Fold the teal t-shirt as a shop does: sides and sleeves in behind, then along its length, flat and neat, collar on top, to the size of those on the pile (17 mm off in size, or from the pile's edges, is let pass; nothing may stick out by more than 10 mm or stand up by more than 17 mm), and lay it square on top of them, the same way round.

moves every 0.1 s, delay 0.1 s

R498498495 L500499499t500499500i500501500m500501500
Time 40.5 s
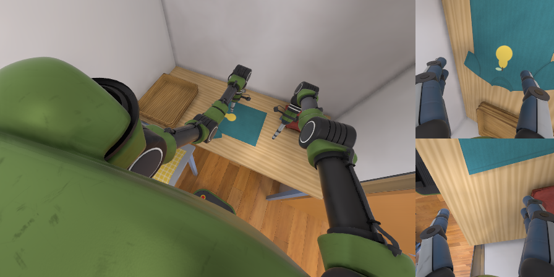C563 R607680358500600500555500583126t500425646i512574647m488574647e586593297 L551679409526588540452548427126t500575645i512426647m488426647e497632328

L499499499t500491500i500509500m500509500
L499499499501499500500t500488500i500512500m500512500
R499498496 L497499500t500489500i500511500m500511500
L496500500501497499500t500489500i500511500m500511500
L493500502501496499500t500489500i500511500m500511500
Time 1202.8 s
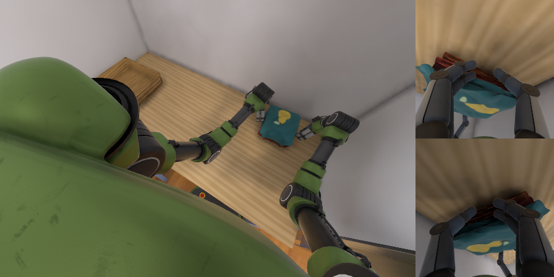C563 R630673345475596513427490432030t500476645i512523647m488523647e584641257 L579673374525596487515509598030t500524645i512477647m488477647e500642309

L502500498
hold
R499499500m500501500 L500500500
R501499499 L498500501
R504499497 L494499503
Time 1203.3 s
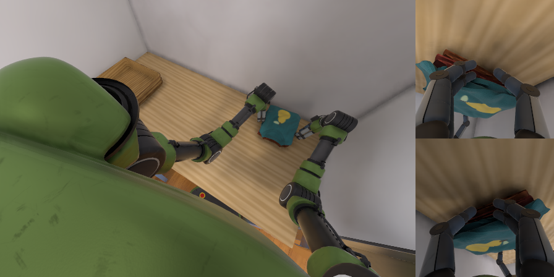C563 R630673345475596513427491432029t500476645i512523647m488522647e583641257 L580673374525596487515509598030t500524645i512477647m488477647e501642309

R508498495 L490499505
R509496495 L490499508
R509493497 L493499511
R507489501 L499499514
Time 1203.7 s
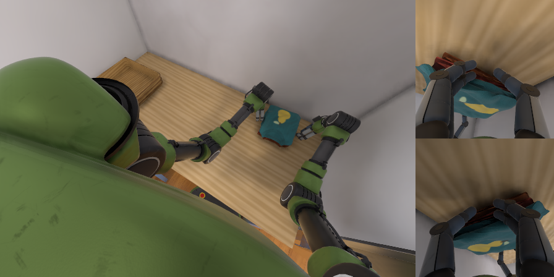C563 R632672344475596513427491432030t500476645i512523647m488523647e584641257 L578673375525596487515509598030t500524645i512477647m488477647e499642309

R505486504 L505499516
R504485506 L508499517
R503484506 L508499517
R503484507 L508499516
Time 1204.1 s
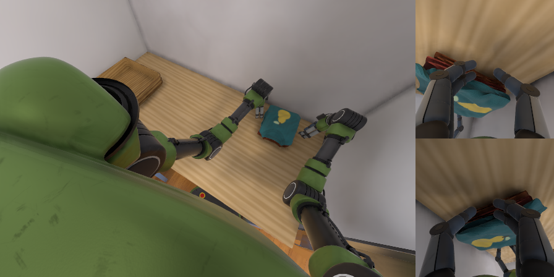C563 R634668345475596513427491432030t500476645i512523647m488523647e586639259 L579673381525596487515510598030t500524645i512477647m488477647e501639313

R502484507 L509499513
R501484509 L511499507
R500484509 L512499501
R500485510 L513499496
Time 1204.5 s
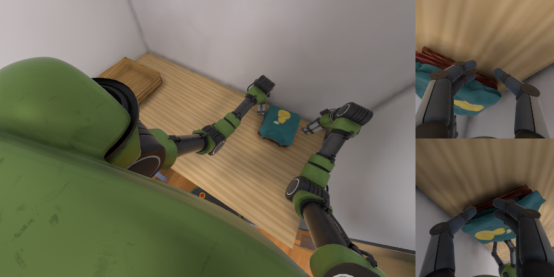C563 R635663348475596513427491432030t500476645i512523647m488523647e588636262 L582673386525596487515510598030t500524645i512477647m488477647e505636316

R500487509 L511499495
R499491507 L508499495
R499493504 L505499497
hold
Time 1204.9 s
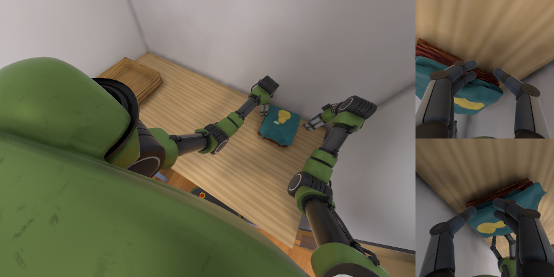C563 R635659351475596513427491432030t500476645i512523647m488523647e590633265 L586673384525596487515509598030t500524645i512477647m488477647e507634317

hold
L499499499m500499500
R499498500 L497499500
R499497502 L493498503
R498495504 L489496505
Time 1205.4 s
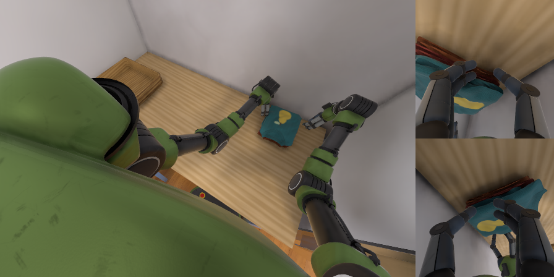C563 R635658352475596513427491432030t500476645i512523647m488523647e590633266 L587673384525596487515509598030t500524645i512477647m488477647e507634317

R496493506 L488491505
R494491508 L490486504
R493490509 L494480502
R492490509 L498476500
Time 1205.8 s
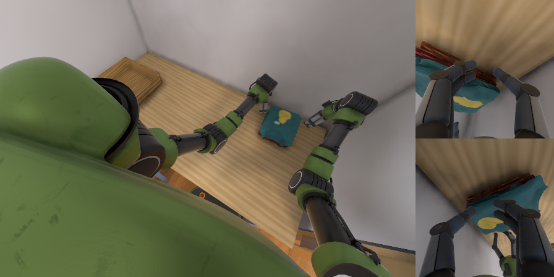C563 R635656354475596513427491432030t500476645i512523647m488523647e590631267 L584671386525596487515509598030t500524645i512477647m488477647e506634317

R492491509 L501474498
R493491509500500499500 L504474497501500501500
R493491509499500497500 L508476496502501502500
R493491508498499496500 L513478494502502504500
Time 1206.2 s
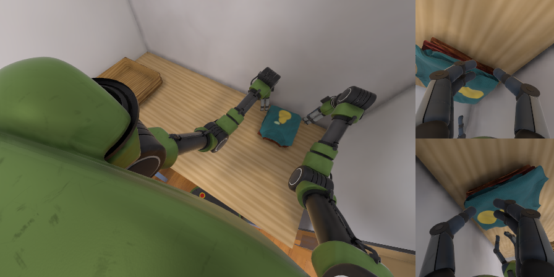C563 R632653357476596513427491432030t500476645i512523647m488523647e589629270 L584662386525596488515509598030t500524645i512477647m488477647e507633318

R493492507498498495500 L516479493503503505500
R494492507498498495500 L518480492503504505500
R495492507498498494500 L517481492503504505500
R494492507498498494500 L517481492503504505500
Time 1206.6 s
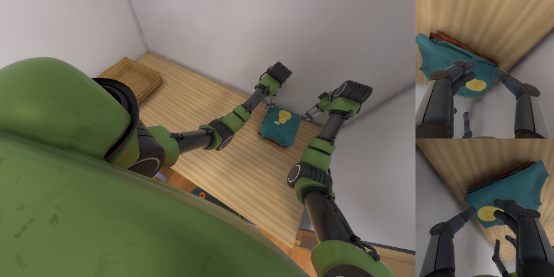C563 R630651360480598510428493431030t500476645i512523647m488523647e588628273 L589655384519598490518507598030t500524645i512477647m488477647e513628319

R494493506498498495500 L515482493503503504500
R495494505498498496500 L513485494503503503500
R496496503 L509489496502502502500
R497497502500499498500 L505494497
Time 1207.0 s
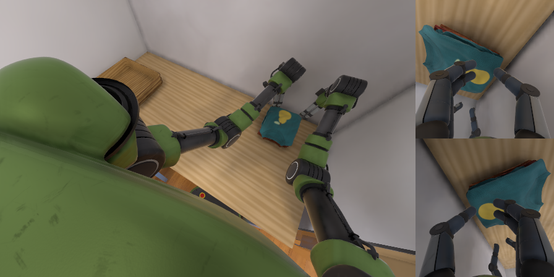C563 R629649363486599507429495430030t500476645i512523647m488523647e586626276 L594649382514599493522504598030t500524645i512477647m488477647e518624319

R499498500500500499500
R499498500
hold
hold
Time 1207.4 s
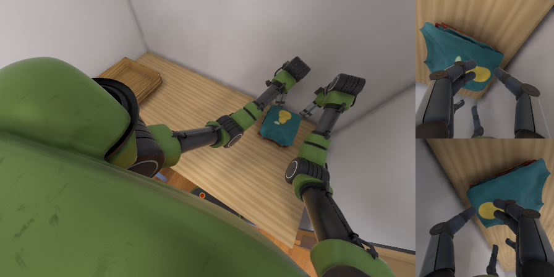C563 R629648363488599507430496429030t500476645i512523647m488523647e586626276 L596648381513599493522504597030t500524645i512477647m488477647e520622319

hold
R499500498 L499499499
R498500497501500499500 L498499498501500500500
R496501495502500499500 L497500495502500500500
R494501493503500498500 L495501492503500499500
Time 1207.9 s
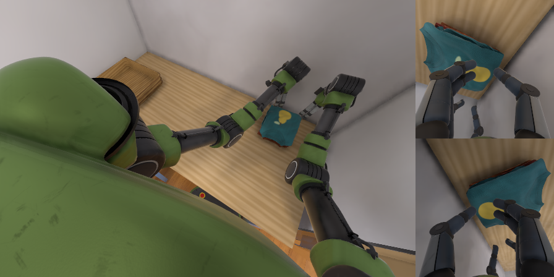C563 R628648363488599507429497429030t500476645i512523647m488523647e586626276 L596648381513599494522503597030t500524645i512477647m488477647e520623318

R492503489504500498500 L494503488504500498500
R490504486505500497500 L492504484506500497500
R488505483506499496500 L491505481507499497500
R487505481507499495500 L489506479508499497500
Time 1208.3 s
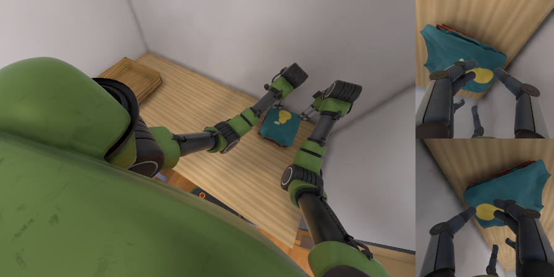C563 R626649360491599512429502429030t500476645i512523647m488523647e583631272 L594649377515599499522497597030t500524645i512477647m488477647e517628315

R486506480507499495500 L489506478508499497500
R486506480507500495500 L489507478508500497500
R486507481507500496500 L489506478508500497500
R486507481507500496500 L489506478508500497500
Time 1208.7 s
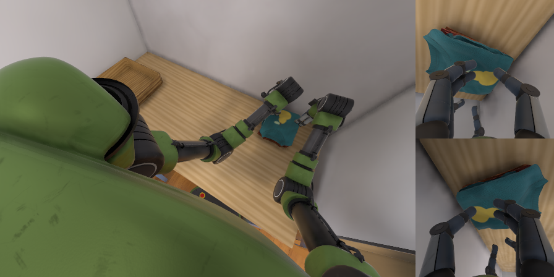C563 R622652353497598521430513429030t500476645i512523647m488523647e578640263 L591652370519598509521487597030t500524645i512477647m488477647e511636307

R486507481507500495500 L489506478508499496500
R486506480507500495500 L489507478508499496500
R486506480508500495500 L489507479508499497500
R486506480508499495500 L489507478508500497500
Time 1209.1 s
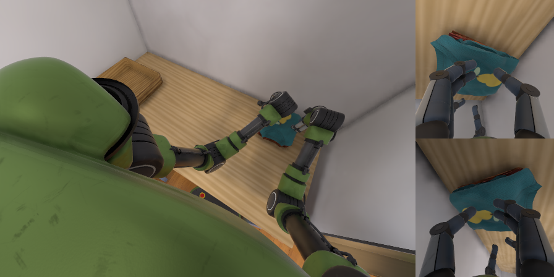C563 R617654347502596529432523431030t500476645i512523647m488523647e572647252 L587654363523595519520476595030t500524645i512477647m488477647e504643299

R486507480508499495500 L489506478508500497500
R486507481507500495500 L490507478508500496500
R487508482507500496500 L490508480507499497500
R488510484506500496500 L491510482506499497500
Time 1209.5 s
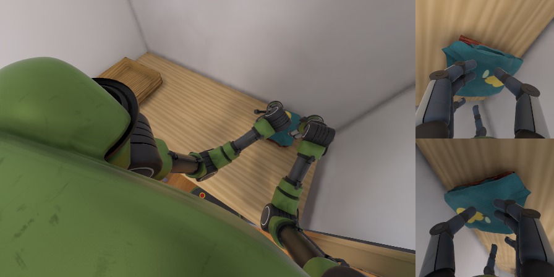C563 R613656341508592538434534433030t500476645i512523647m488523647e566653241 L584656356527592528518466592030t500524645i512477647m488477647e496649292

R491514486 L492514485504500498500
R493518489 L494517489
R496519493 L496519493
R497518496 L498518496
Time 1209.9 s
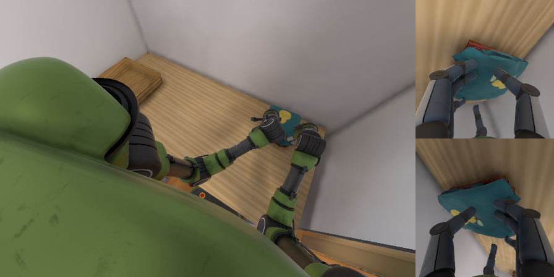C563 R610662337511590542435538435030t500476645i512523647m488523647e561655231 L581661351529590532517462591030t500524645i512477647m488477647e490652287

R499515498 L498516498
R499511499 L499512499
R499508499 L499508499
hold
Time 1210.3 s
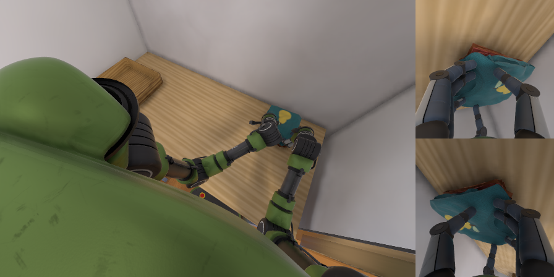C563 R610667336510590542435538435030t500476645i512523647m488523647e560656228 L581667351529590532517462591030t500524645i512477647m488477647e487653286

hold
L499500500
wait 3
R499500500 L499500499
R499501500 L499501499
hold
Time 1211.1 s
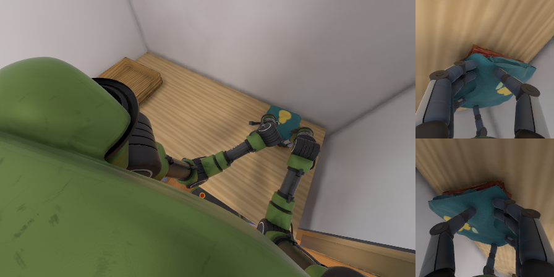C563 R610668336510590542435538435030t500476645i512523646m488523647e560656228 L581668351529590532517462591030t500524645i512477647m488477647e487653286

R499501500 L500502499500499500500
R500501500 L500501500i500499500
R500501501
Ri500501501 L500500501
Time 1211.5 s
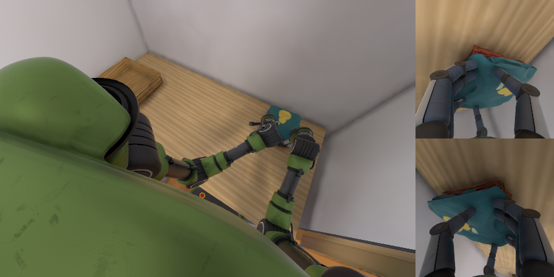C563 R610668336511590542435538435029t500476645i512522646m488523647e560656228 L581668351529590532517462591030t500524645i512478646m488477647e487653286

R501500502 L500500502
R501500503i500502501 L501500503i500498501
R501501503 L501500503
R501501503 L501500503
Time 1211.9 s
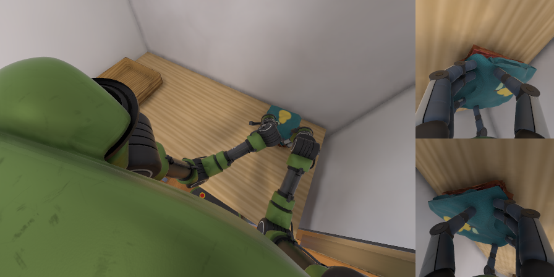C563 R610668337511590542435538435030t500476645i512523647m488523647e560656229 L581668351528590532516462591030t500524645i512478646m488477647e487653286

L501501503
R501501502
Li500498500
L501501501
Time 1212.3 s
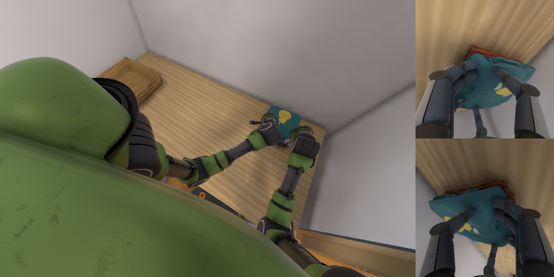C563 R611668338510590542435538435030t500476645i512523647m488523647e561656230 L582668352528590532516462591030t500524645i512477647m488477647e488653287

R500501501
hold
L500500500i500499501
hold
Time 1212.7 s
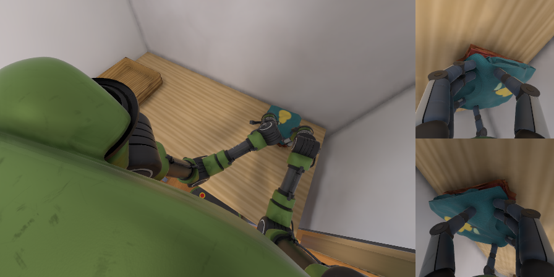C563 R611668338510590542435538434030t500476645i512523646m488523647e561656230 L582668353528590532516462591031t500524645i512477646m488477647e488653287

hold
Li500499501
R500501501 L500501501
R501501502500500501500 L501501502499501500500
R501501503499500501500 L502501503498501501500i500499501
R502501504 L502501503497500501500
R502501504498499501500 L502502503497500501500
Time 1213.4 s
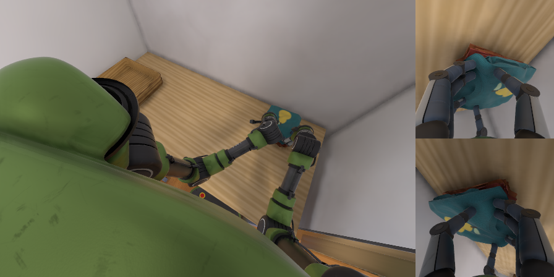C563 R611668339510591541434537434030t500476645i512523646m488523647e561656231 L583668353528591531517464592031t500524645i512477646m488477647e489652287

R501502504 L501502503498500501500
R501502503498500501500 L501502503498500501500
R501501503499500501500 L501502503498500501500
hold
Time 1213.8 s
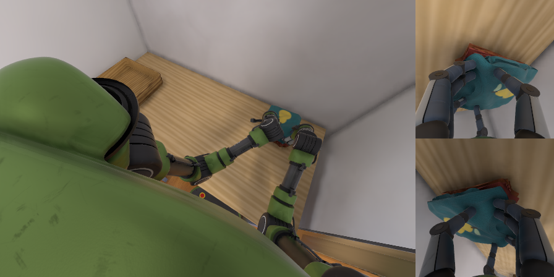C563 R612668340508592539434534433030t500476645i512523646m488523647e562655233 L583668354526592528518467593031t500524645i512477646m488477647e491652289

hold
Ri500501501
R500502500
Li500500501
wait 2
R500500500 L500500501
R500499500501500499500 L500499501501500499500
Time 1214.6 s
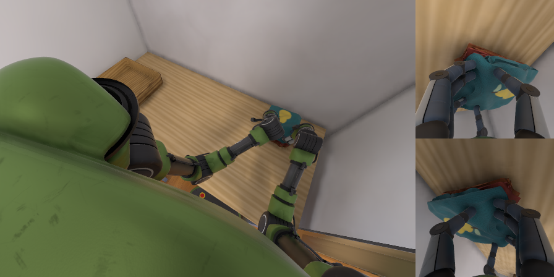C563 R612668340508592539434534433030t500476645i512523647m488523647e563655234 L583668354526593527518468593031t500524645i512477647m488477647e492651289

R500497500502500499500 L500497501503500499500
R499495500503500498500 L500495500503500498500
R499494499503501498500 L499494499504501498500
R499493499503501498500i500499500 L499493499504501498500
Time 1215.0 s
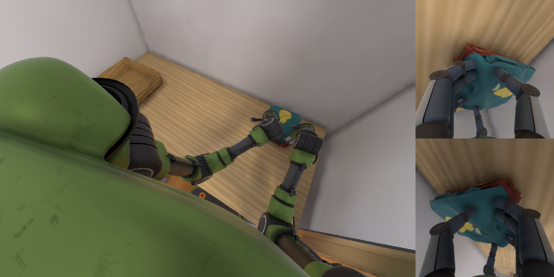C563 R612667340509591540434536434030t500476645i512524647m488523647e562655233 L583667355527592529517466592031t500524645i512476647m488477647e491651289

R499493499503501498500 L499494499
Ri500499499 L500494499502500499500i500501499
R499496500
R499496500 L499496500
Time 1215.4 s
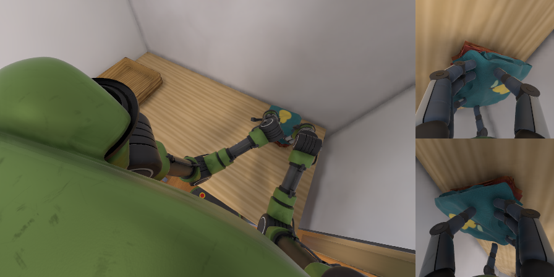C563 R612665340511590543434539435030t500476645i512523647m488523647e561655232 L583666354529590532518462591030t500524645i512477647m488477647e490652288

R499493500 L499493500
R500489500499500500500 L499489500
R500485501498500501500 L500484501499500500500
R502482503 L501482503
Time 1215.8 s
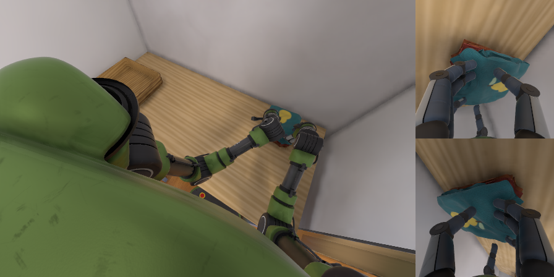C563 R612663340511590542434539435030t500476645i512523646m488523647e562655233 L583663355529590532518462591030t500524645i512477647m488477647e491652288

R504483506496500502500 L503482507497500501500
R507485510495500503500 L505485511495500502500
R509487514493500505500 L507487516493500503500
R511489517492500505500 L508490519492501504500
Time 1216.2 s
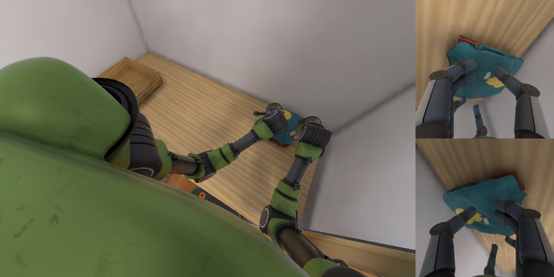C563 R614657343508592538433534434030t500476645i512523646m488523647e565653239 L585657357527592528518466592030t500524645i512477647m488477647e495650291

R512491518492500505500 L509491521491501504500
R512492518492500505500 L509491521491501504500
R513491518492500505500 L509491521491500504500
R513491518492500505500 L509491521492500504500
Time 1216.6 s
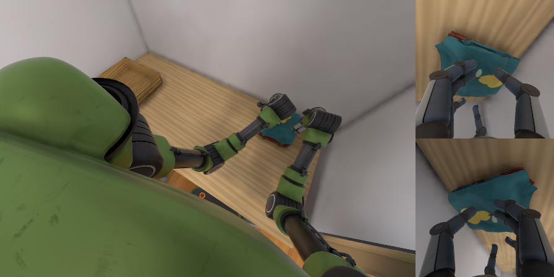C563 R618655349502596529431522431030t500476645i512523646m488523647e571648251 L588655364523596518520477595030t500524645i512477647m488477647e503644298

R513491518492500505500 L509491521492500503500
R512492518493500505500 L509491521492501503500
R512491519493500505500 L509491521491501503500
R512491518492500505500 L510492521491501503500
